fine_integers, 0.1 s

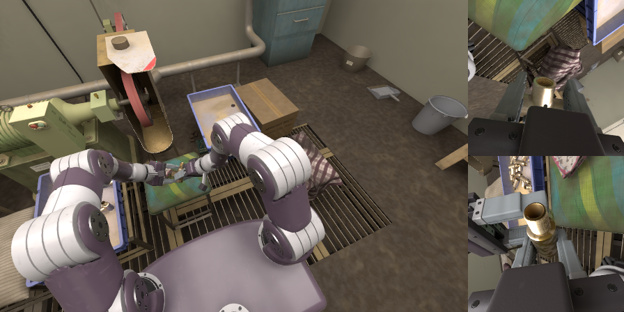R 472 35 626, 28 73 -62, 13 -67 -73, 31. L 504 55 614, 14 -66 -73, 67 -48 57, 53. Camera 9 -27 1378, 52 -22 -82, -38 -92 0
47226,3509,62601,-22674,-46,-3963,3126,50426,5530,61440,22143,9294,-1732,5329

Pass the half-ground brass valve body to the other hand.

47256,3502,62718,-22640,-64,-4007,2126,50342,5755,61607,22131,9301,-1734,5329
